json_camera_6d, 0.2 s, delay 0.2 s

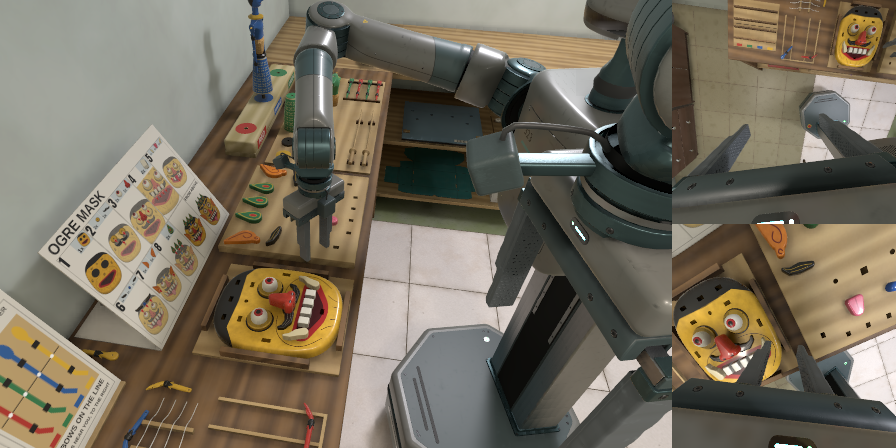R -47 53 989, -2 74 68, 69 -47 54, 48. L 161 113 363, -2 73 68, -11 -68 72, 128. Base. Camera 795, 2 -73 -68
{"right": {"position": [-0.047, 0.053, 0.989], "rotation": [-0.719, -0.483, 0.500, 0.695, -0.473, 0.542], "gripper": 0.048}, "left": {"position": [0.161, 0.113, 0.363], "rotation": [-0.994, 0.061, -0.092, -0.109, -0.682, 0.723], "gripper": 0.128}, "base": [0.000, 0.000, 0.000]}

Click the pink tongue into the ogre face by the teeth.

{"right": {"position": [-0.033, -0.016, 1.074], "rotation": [-0.875, -0.343, 0.341, 0.483, -0.593, 0.644], "gripper": 0.048}, "left": {"position": [0.162, 0.113, 0.363], "rotation": [-0.994, 0.062, -0.091, -0.109, -0.681, 0.724], "gripper": 0.128}, "base": [0.000, 0.000, 0.000]}
